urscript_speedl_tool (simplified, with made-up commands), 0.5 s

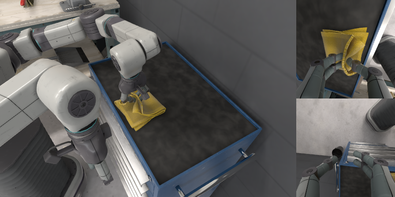R -99 472 200, 8 99 -11, -56 13 82, 38, tips 0 -28 145, 12 27 147, -12 27 147. L -30 555 507, 7 97 25, -83 20 -53, 3, tips 0 9 142, 12 -11 144, -12 -11 145. Camera 1605, 2 74 67, 100 -3 0

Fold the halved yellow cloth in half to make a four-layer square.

right: speedl(in_tool([0.001, -0.001, 0.000, 0.00, 0.00, 0.00]), a=5)
right: rq_move(178)
right: set_thumb([0.000, 0.000, 0.000])
right: set_index([0.000, 0.000, 0.000])
right: set_middle([0.000, 0.000, 0.000])
left: speedl(in_tool([-0.022, 0.014, 0.032, 0.01, -0.02, 0.00]), a=5)
left: rq_move(255)
left: set_thumb([0.000, 0.000, 0.000])
left: set_index([0.000, 0.000, 0.000])
left: set_middle([0.000, 0.000, 0.000])
